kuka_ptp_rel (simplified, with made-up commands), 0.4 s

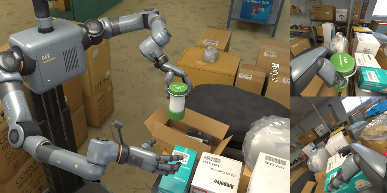R joints 46 25 -16 59 -95 43 -157, 751 -32 1292, 7 92 -38, 100 -8 0, 96, tips 17 -13 122, 29 106 123, 6 107 124, -18 107 121. L joints 61 83 -45 113 -124 68 -70, 618 205 1334, 45 -42 -78, -70 -72 -2, 52, tips 16 -9 124, 26 -78 124, 6 -77 125, -15 -70 121. Torso joints 879. Camera 1165 -586 2030, -54 59 -60, 73 68 1

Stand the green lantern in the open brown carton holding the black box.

R: PTP_REL {A1 0.28, A2 -0.25, A3 0.14, A4 -0.88, A5 0.34, A6 0.08, A7 -0.69}
L: PTP_REL {A1 -7.59, A2 10.00, A3 0.37, A4 7.26, A5 -0.28, A6 -7.32, A7 4.52}
L: GRIP(37.2)
